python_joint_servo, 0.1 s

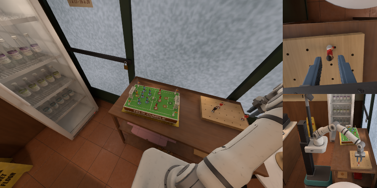R joints 35 50 65 0 66 53, 618 -390 108, 0 0 -100, -100 -3 0, 29. Torso joints 527. Base. Camera -2 181 679, 64 26 -72, 38 -92 0
arm.servo_j([0.610, 0.865, 1.128, 0.000, 1.153, 0.929])
arm.gripper.move(0.029)
torso.move(0.527)
base.move(0.000, 0.000, 0.000)

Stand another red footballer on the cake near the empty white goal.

arm.servo_j([0.611, 0.876, 1.138, 0.000, 1.131, 0.927])
